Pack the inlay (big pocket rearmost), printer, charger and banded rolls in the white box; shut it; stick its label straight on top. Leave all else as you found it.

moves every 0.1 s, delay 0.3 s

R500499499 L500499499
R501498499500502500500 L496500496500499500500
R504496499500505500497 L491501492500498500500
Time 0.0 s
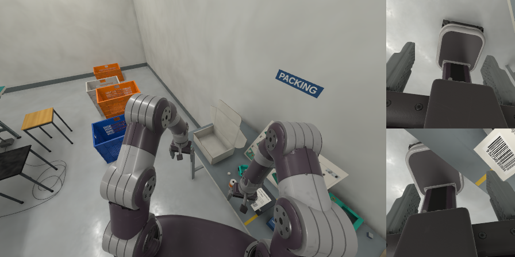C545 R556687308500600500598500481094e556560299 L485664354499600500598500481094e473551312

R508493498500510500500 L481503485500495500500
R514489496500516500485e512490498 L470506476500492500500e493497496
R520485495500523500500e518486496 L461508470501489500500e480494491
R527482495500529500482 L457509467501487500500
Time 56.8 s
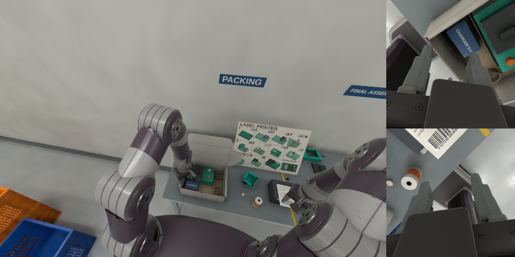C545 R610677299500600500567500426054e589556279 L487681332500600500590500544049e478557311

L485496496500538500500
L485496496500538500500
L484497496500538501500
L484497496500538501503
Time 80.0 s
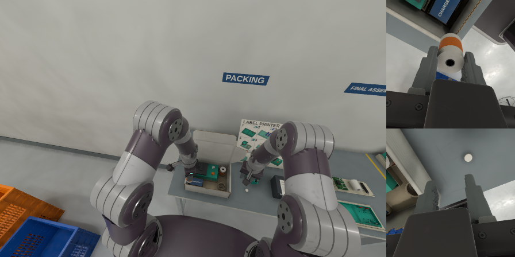C545 R574681329503600508587501450039e567559295 L500672333499600500512500401035e485554304

R544496456497522502500 L558509501500512498500
R540496460497520501500 L553509501500510498500
R530496470497515501500 L540507501500507499500
R519497480498510500500 L525505501500505499500
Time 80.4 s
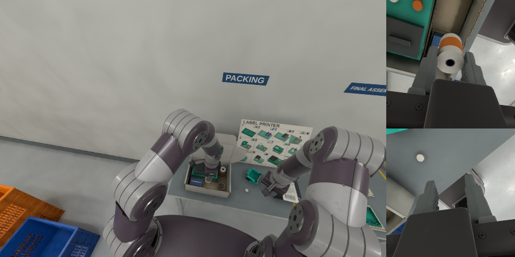C545 R594679311501600503567502426039e580557285 L526676334499600500490500400035e500562305

R508498490499505499500 L511502501
R502498497499502499500
R499499499
L499499499
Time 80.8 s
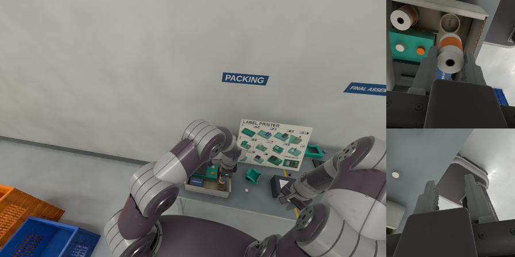C545 R605678300500600501551501414039e586556280 L540679335500600500481500402035e506568305

hold
hold
hold
R498498499
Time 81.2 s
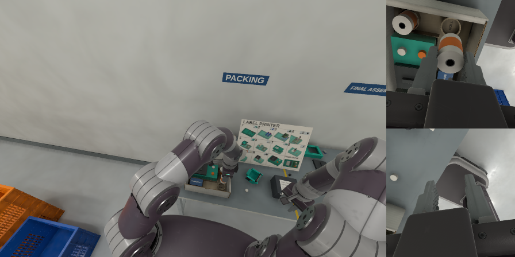C545 R605678300500600500551500414039e586556280 L541679335500600500481500402035e506568305

hold
hold
hold
L498505500
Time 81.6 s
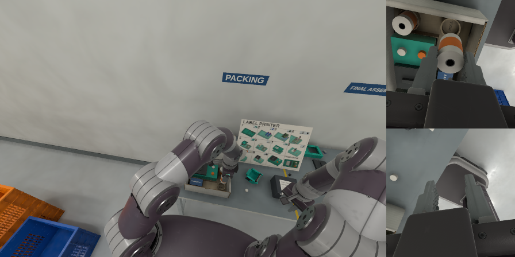C545 R605678300500600500551500414039e586556280 L541679335500600500481500402035e506568305

L498511500
L498520500
L499525500
L498528499
L499525499
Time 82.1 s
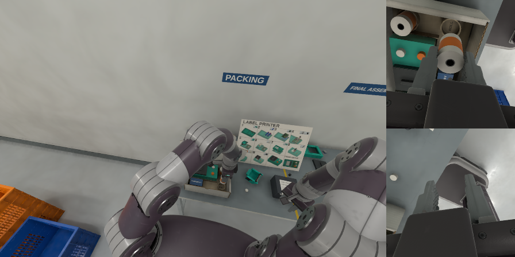C545 R605678300500600500551500414039e586556280 L541684335500600500481500402035e508571307

L499519499
L499512500
L499506500
hold
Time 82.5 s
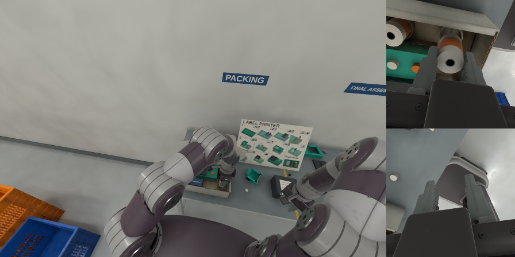C545 R605678300500600500551500414039e586556280 L541694335500600500481500402035e511579309

L499499499
hold
L499499499
L499501499
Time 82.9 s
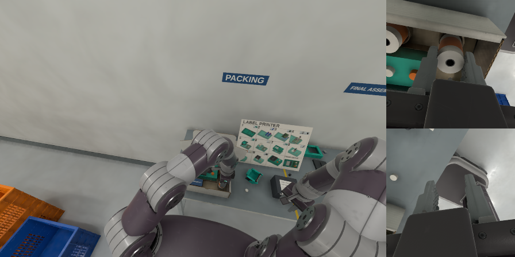C545 R605678300500600500551500414039e586556280 L541696335500600500481500402035e511580310

L499503498
L499504498
L499504499
L499504500
L499504500
